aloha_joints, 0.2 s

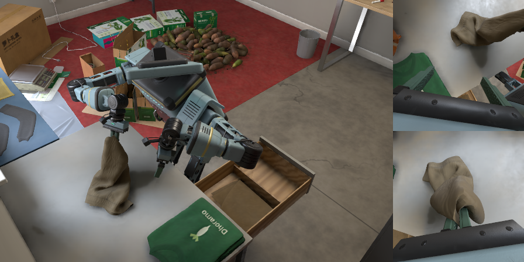R joints 110 18 -76 125 -111 98 -104, 403 4 375, 36 18 -92, 44 -90 0, 6. L joints -19 99 74 130 114 -89 10, 369 318 474, 20 -24 -95, -66 -75 5, 110. Torso joints 413. Base. Camera 916 1144 1558, -50 -54 -68, -75 66 2
[-0.336, 1.724, 1.287, 2.262, 1.981, -1.548, 0.175, 1.00, 1.921, 0.316, -1.327, 2.188, -1.942, 1.716, -1.809, 0.06, 0.413, 0.000, 0.000, 0.000]

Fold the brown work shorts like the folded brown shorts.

[-0.333, 1.782, 1.279, 2.267, 1.985, -1.553, 0.260, 1.00, 1.880, 0.364, -1.339, 2.236, -1.889, 1.730, -1.792, 0.05, 0.412, 0.000, 0.000, 0.000]
